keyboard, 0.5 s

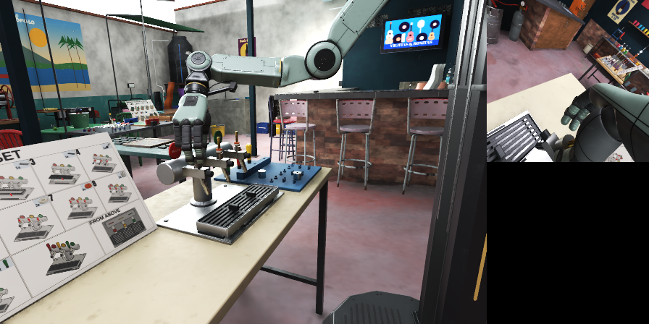R -123 169 730, 0 100 1, -16 1 -99, 42, tips 16 22 149, 30 83 150, 8 84 150, -14 48 80. Base. Camera 1149, -1 25 97, 100 4 0

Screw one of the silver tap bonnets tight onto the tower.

> a14 f2 w16 e4 x7 thumb -1 -1 0 B 0 0 0.1
